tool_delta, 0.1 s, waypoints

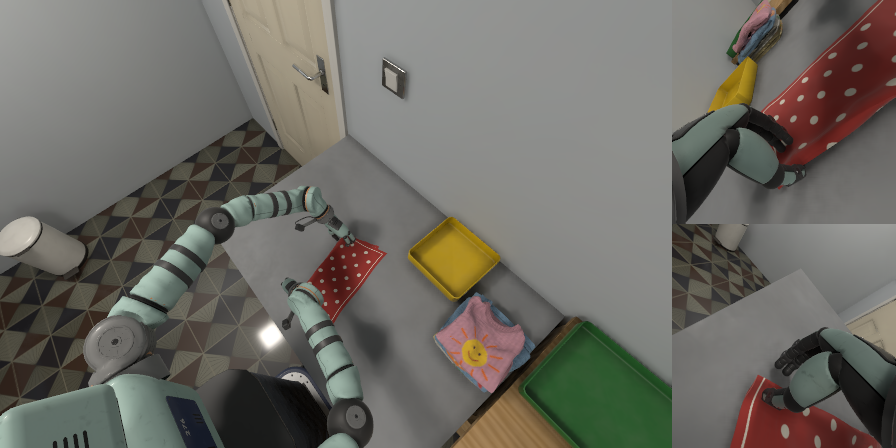R -235 966 277, 0 100 0, -63 -1 78, 27, tips 12 20 104, 18 59 106, 4 59 105. L -84 964 453, 3 100 -2, -87 4 48, 27, tips 12 -20 104, 18 -59 105, 3 -59 105. Base. Camera 983, -10 88 47, 99 11 0

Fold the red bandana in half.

R502511500501501500500t500500500i500501500m500500500 L497512499501500500501t500500500i500500500m500500500
